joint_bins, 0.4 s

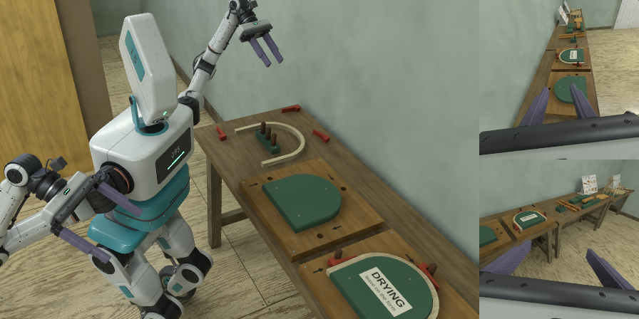R joints 114 125 -36 135 -54 89 22, 242 -387 403, 86 11 -50, 8 -99 -8, 128. L joints 91 108 -27 92 -52 102 -18, 278 492 472, 74 -39 -54, -47 -88 0, 48. Torso joints 303. Base. Camera 744 -891 1157, -31 72 -62, 91 41 3

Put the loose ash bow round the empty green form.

128 128 128 128 128 128 128 255 150 171 64 138 116 108 95 96 128 128 128 128
